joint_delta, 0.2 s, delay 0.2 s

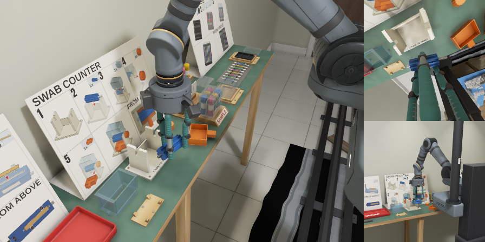R joints 2 -14 41 113 -5 31 -16, 550 70 98, -3 2 -100, 30 -95 -2, 51. Torso joints 819. Camera 250 584 636, 37 -70 -61, -89 -46 -1

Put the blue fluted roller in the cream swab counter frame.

R501510534316433659355486
